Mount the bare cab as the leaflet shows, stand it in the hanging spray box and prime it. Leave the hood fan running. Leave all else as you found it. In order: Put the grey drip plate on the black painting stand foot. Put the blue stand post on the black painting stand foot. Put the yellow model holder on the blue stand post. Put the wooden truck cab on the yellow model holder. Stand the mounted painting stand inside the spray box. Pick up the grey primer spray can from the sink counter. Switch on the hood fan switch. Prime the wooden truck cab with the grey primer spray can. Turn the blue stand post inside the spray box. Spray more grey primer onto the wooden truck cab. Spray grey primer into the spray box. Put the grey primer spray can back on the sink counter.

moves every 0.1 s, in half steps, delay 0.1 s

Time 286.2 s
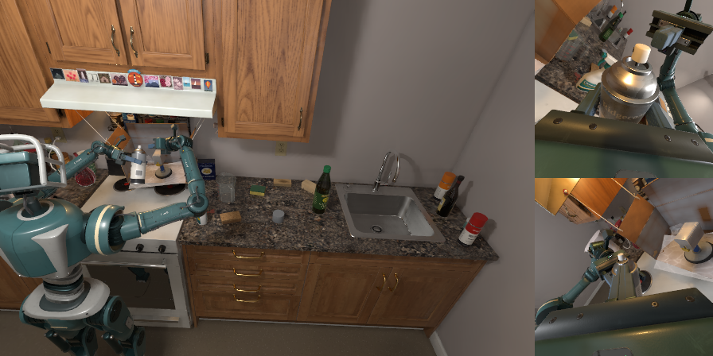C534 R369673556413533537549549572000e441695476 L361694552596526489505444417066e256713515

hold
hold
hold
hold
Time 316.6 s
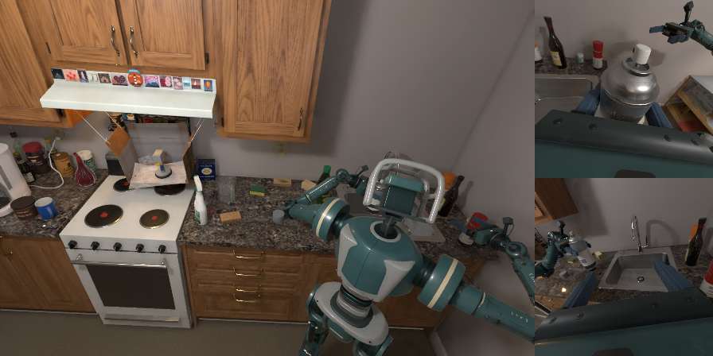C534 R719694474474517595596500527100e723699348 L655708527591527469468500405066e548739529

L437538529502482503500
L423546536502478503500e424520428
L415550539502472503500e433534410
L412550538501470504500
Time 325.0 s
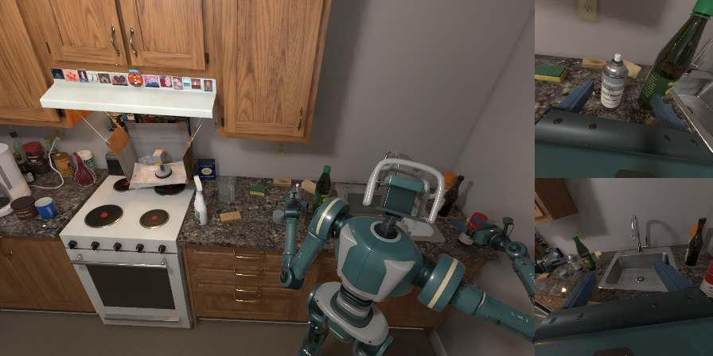C534 R719694474474517595596500527100e723698348 L558743560525529592597501474100e543762442

hold
hold
hold
hold
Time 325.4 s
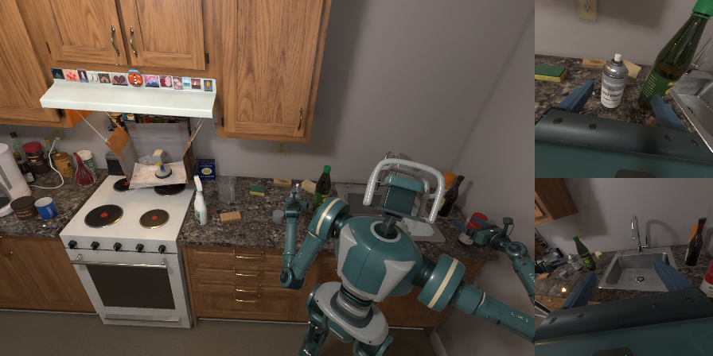C534 R719694474474517595596500527100e723698348 L558743560525529592597501474100e543762442

hold
hold
hold
hold
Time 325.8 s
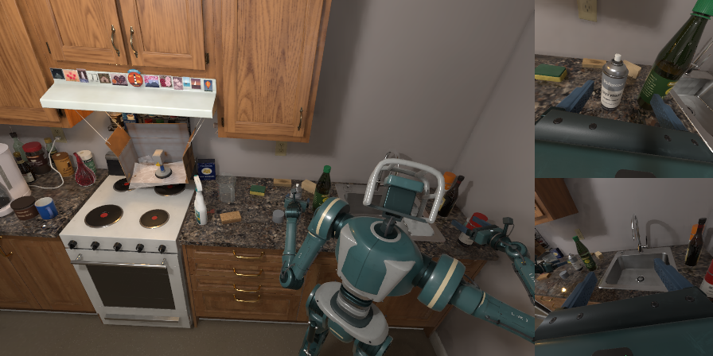C534 R719694474474517595596500527100e723698348 L558743560525529592597501474100e543762442

hold
hold
hold
hold
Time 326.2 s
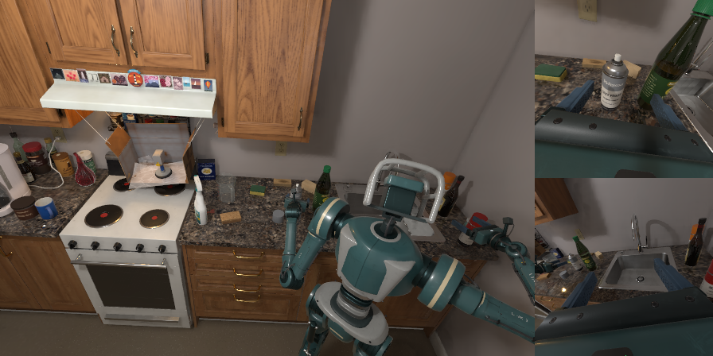C534 R719694474474517595596500527100e723698348 L558743560525529592597501474100e543762442

hold
hold
hold
hold
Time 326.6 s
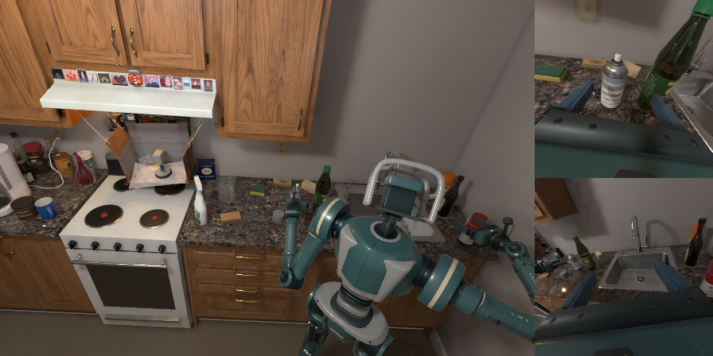C534 R719694474474517595596500527100e723698348 L558743560525529592597501474100e543762442

done
